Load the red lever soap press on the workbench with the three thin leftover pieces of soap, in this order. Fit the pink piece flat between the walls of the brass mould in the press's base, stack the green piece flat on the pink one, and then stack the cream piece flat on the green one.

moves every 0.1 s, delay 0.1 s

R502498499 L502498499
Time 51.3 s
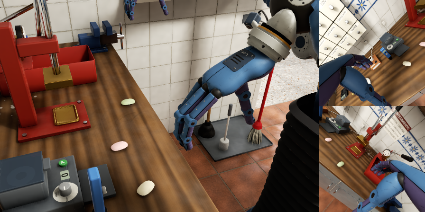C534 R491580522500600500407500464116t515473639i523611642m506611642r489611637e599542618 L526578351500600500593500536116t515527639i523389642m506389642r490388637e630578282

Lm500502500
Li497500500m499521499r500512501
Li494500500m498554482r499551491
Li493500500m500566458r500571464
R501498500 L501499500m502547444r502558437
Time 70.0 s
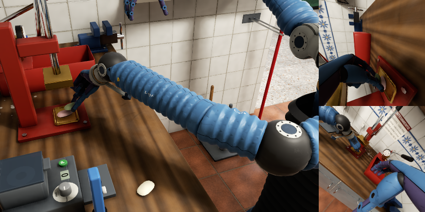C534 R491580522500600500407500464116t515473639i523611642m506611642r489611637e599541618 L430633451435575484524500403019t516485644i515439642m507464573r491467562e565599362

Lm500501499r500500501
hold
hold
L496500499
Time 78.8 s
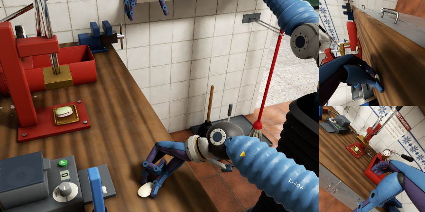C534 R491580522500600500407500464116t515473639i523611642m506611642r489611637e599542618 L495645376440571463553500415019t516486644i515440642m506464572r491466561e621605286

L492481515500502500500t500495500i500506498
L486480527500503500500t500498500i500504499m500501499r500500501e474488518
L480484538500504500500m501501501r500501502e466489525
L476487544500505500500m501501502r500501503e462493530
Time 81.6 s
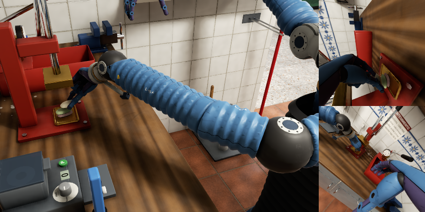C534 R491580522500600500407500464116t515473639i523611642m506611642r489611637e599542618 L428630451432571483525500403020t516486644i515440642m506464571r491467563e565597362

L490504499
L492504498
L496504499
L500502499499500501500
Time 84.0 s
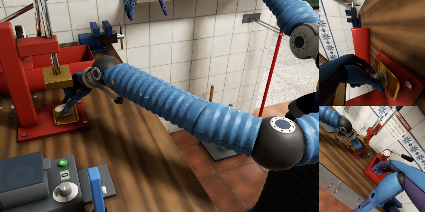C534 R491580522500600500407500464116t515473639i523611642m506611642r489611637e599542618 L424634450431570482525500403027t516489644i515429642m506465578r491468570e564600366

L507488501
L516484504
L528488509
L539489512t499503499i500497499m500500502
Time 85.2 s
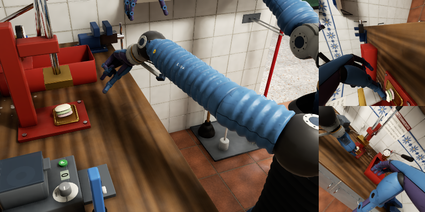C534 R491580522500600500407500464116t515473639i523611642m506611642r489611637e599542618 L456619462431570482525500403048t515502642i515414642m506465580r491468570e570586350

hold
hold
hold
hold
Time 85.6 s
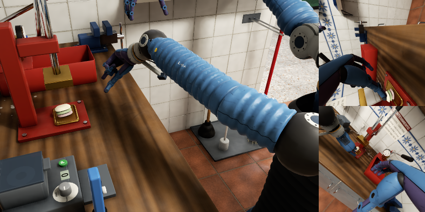C534 R491580522500600500407500464116t515473639i523611642m506611642r489611637e599542618 L457619462431570482525499403048t515502642i515414642m506465580r491468570e570586350

hold
hold
hold
hold
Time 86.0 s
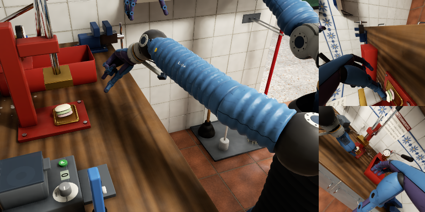C534 R491580522500600500407500464116t515473639i523611642m506611642r489611637e599542618 L457619462431570482525499403048t515502642i515414642m506465580r491468570e570586350

done
